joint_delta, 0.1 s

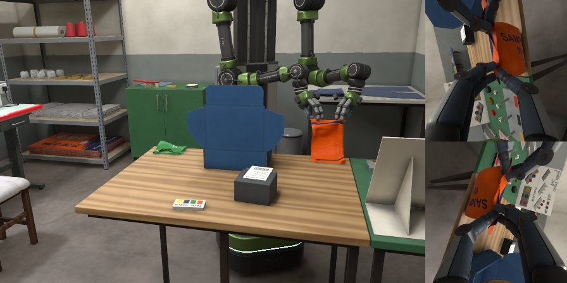R joints -49 0 104 -7 -91 34, 465 108 961, 78 21 -58, 57 12 81, 0, tips 0 -5 146, 12 5 148, -12 7 149. L joints 14 -3 108 14 -101 -66, 506 190 961, 45 -67 -59, -36 47 -81, 0, tips 0 7 147, 12 -7 148, -12 -6 148. Torso joints 734. Base. Camera 1889 -639 1344, -94 18 -30, 20 98 -2

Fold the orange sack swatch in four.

R533506490521502461500t500515492i500489494m500485493 L483525472492495512500t500484492i500513494m500514493 B500500500
